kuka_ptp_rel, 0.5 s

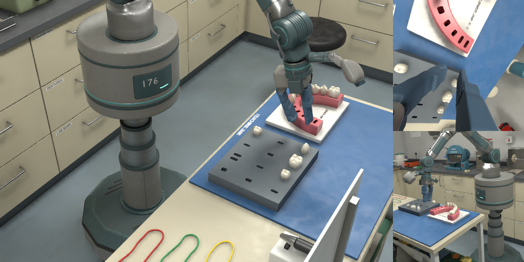R joints -10 44 87 11 35 61, 698 149 989, 23 15 -96, 82 50 27, 25. Torso joints 255. Base. Camera 1408 -689 1767, -65 45 -61, 57 82 0

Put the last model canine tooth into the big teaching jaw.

PTP_REL {A1 2.63, A2 6.37, A3 -9.82, A4 -3.76, A5 2.87, A6 9.08}
